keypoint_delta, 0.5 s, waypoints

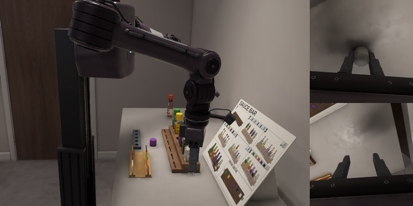R 121 374 706, 0 100 0, -25 0 -97, 50. L 306 540 1636, 0 100 0, -38 0 -92, 31. Base. Camera 1432, 1 27 96, 100 -3 0

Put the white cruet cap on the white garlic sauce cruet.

R500500500501500500501500500 L497481487513500529488500473 B500500500
